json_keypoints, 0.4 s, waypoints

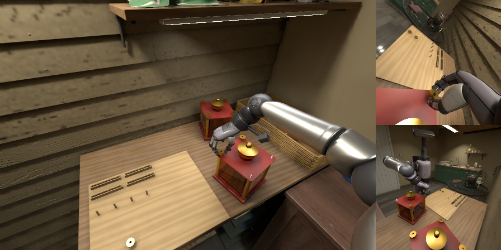R 548 -130 158, -1 -2 -100, 5 100 -2, 17, tips 13 24 104, 20 53 105, 5 53 105, -8 34 50. Base. Camera 137 -4 593, 79 -2 -61, -2 -100 0
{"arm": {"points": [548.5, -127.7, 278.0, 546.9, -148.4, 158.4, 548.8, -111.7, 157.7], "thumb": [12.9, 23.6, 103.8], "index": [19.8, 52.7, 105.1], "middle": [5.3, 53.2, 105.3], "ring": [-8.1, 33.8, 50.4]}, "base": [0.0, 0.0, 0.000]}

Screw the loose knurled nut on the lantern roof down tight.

{"arm": {"points": [549.4, -127.9, 278.1, 538.5, -134.4, 158.3, 556.8, -122.9, 157.9], "thumb": [13.1, 33.4, 100.8], "index": [18.8, 46.6, 103.1], "middle": [5.2, 45.2, 102.3], "ring": [-8.1, 34.8, 47.9]}, "base": [0.0, -0.1, 0.000]}
